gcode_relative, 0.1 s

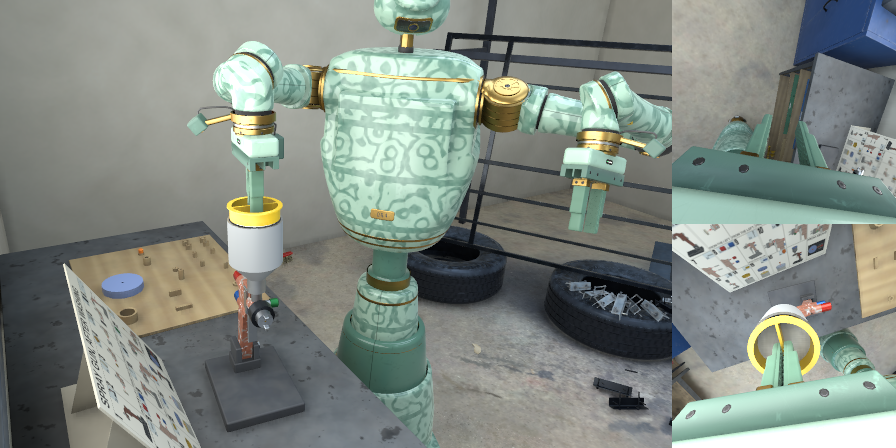R 591 -116 407, 1 1 -100, -73 -68 -1, 3. L 416 403 393, 34 0 -94, 72 -64 26, 34. Base. Camera 1327 259 708, -88 -28 -37, -32 95 4

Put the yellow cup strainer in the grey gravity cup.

T1 G91 G1 X0.3 Y-0.5 Z-3.3 A0.0 B0.0 C0.0 S0.0
